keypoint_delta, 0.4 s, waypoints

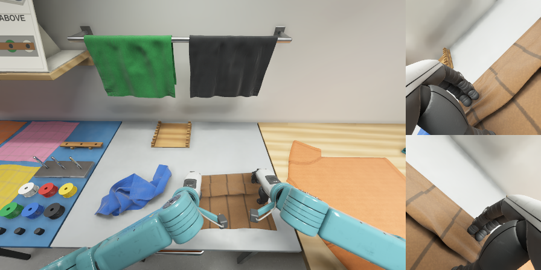R 183 505 243, 0 99 13, 1 -13 99, 51, tips 15 14 125, 21 80 126, 4 80 125. L -25 504 232, 1 99 13, -1 13 -99, 50, tips 15 -14 125, 21 -79 125, 4 -79 125. Base. Head 0 45. Camera 1290, 0 71 71, 100 0 0

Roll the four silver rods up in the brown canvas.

R501497503497499488497501501t500495500i500505500m500505500 L500496501500500489500501503t500505499i501495500m501494500 B500500500 E500500
